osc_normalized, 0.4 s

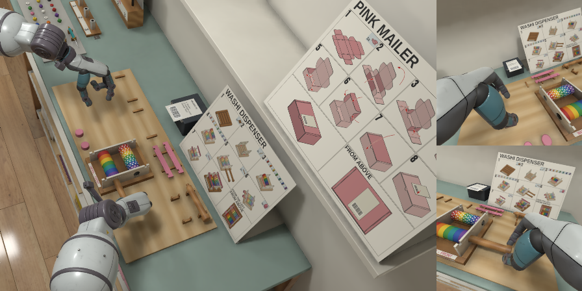R 685 -143 54, 1 36 -93, 100 -2 1, 10, tips 22 38 153, 24 80 155, 9 56 79. L 721 238 152, 1 -31 -95, -100 -3 0, 29, tips 22 -24 154, 22 -92 155, 9 -54 92. Base. Camera 403 -839 1388, 39 48 -79, 88 -45 16

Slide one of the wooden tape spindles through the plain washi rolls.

[-0.007, 0.282, -0.006, 0.015, 0.001, 0.015, 1.00, 0.000, 0.000, 0.000, 0.000, 0.000, 0.000, 0.000, 0.000, 0.000, 0.000, 0.000, 0.000, 0.000, 0.000, 0.000, 0.52, 0.000, 0.000, 0.000, 0.000, 0.000, 0.000, 0.000, 0.000, 0.000, 0.000, 0.000, 0.000]
